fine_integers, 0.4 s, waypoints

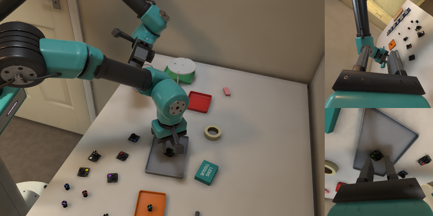R 764 -38 50, 0 0 -100, -86 -51 0, 30. L 639 142 222, 0 -100 0, -38 0 -92, 48. Camera 789 -651 765, -6 74 -67, 99 10 3
76385,-3774,5020,27270,-15590,69,3034,63917,14166,22215,4005,-20040,20077,4787

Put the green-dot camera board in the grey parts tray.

73733,-3796,13376,27296,-15665,21,3034,63948,14149,22189,4000,-20037,20075,4787
